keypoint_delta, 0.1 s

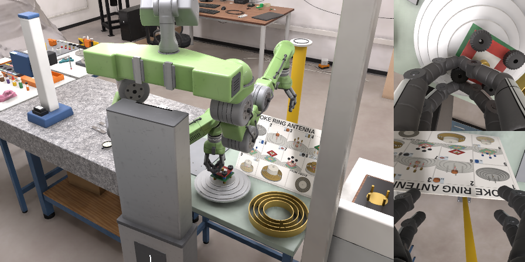R 353 794 1579, 0 100 0, -88 0 47, 100, tips 18 -58 146, 18 58 147, -18 58 147, -18 -58 147. L 56 1014 1407, 0 100 0, 99 0 -14, 0, tips 19 3 146, 18 -6 146, -18 -5 146, -18 5 147. Base. Camera 1139, -1 50 86, 100 2 0

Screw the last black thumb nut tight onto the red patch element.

R500500500504500497496500501t500500501i500500500m500500500r500500500 L500500500497501490504501509t500478486i500534477m500533478r500466476 B500500500
